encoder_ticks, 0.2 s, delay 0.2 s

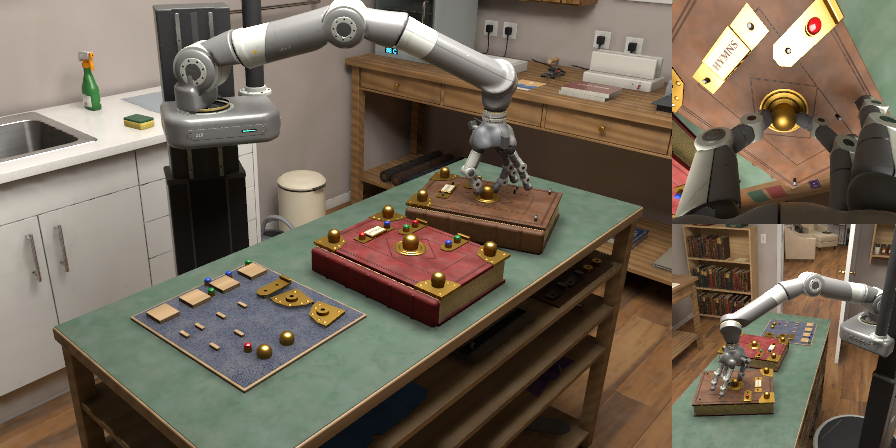R joints -61 66 11 50 -32 77 -44, 364 675 963, 0 0 -100, -4 100 0, 30, tips 0 -27 175, 30 102 173, 0 26 177, -30 104 172. Torso joints 866. Base. Camera 1832 -204 1616, -87 27 -42, 30 95 0
1353,2802,2172,2613,1679,2920,1548,30,0,-27,175,30,102,173,0,26,177,-30,104,172,866,0,0,2048

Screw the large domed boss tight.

1316,2798,2080,2614,1775,2912,2061,15,0,-19,173,30,98,175,0,12,173,-30,99,175,866,0,0,2048
